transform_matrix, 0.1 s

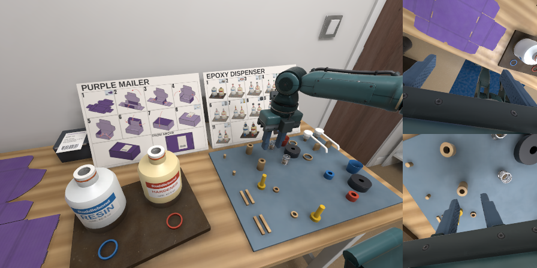R 463 -386 116, 0 1 -100, -12 -99 -1, 37. L 412 442 423, 0 0 -100, 16 -99 0, 110. Base. Head -19 36. Camera 112 -28 489, 76 -26 -59, -32 -95 0
right matrix: 0.993 -0.119 0.000 0.463 -0.119 -0.993 0.011 -0.386 -0.001 -0.011 -1.000 0.116; gripper: 0.037
left matrix: 0.987 0.163 -0.004 0.412 0.163 -0.987 0.000 0.442 -0.004 0.000 -1.000 0.423; gripper: 0.110
base: 0.000 0.000 0.000
head: -0.328 0.637

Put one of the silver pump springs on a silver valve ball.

right matrix: 0.989 -0.145 0.005 0.462 -0.145 -0.989 -0.001 -0.430 0.005 0.000 -1.000 0.098
left matrix: 0.987 0.163 -0.004 0.412 0.163 -0.987 0.000 0.442 -0.004 -0.001 -1.000 0.423
head: -0.326 0.636
